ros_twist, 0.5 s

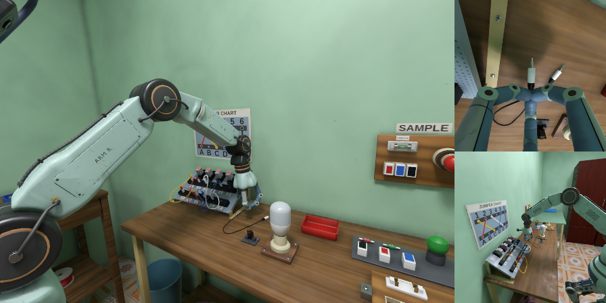R 567 -141 47, 5 -15 -99, -27 -95 13, 0, tips 0 -6 134, 6 5 134, -6 4 133. Base. Camera -100 -492 418, 82 55 -19, 55 -84 -5

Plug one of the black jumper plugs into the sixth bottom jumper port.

twist: {linear: {x: -0.054, y: 0.084, z: 0.094}, angular: {x: -0.59, y: 0.12, z: 0.70}}
gripper: {position: 0.000}
thumb: {thumb_x: 0.000, thumb_y: 0.000, thumb_z: 0.000}
index: {index_x: 0.000, index_y: 0.000, index_z: 0.000}
middle: {middle_x: 0.000, middle_y: 0.000, middle_z: 0.000}
cmd_vel: {linear: {x: 0.000, y: 0.000}, angular: {z: 0.000}}
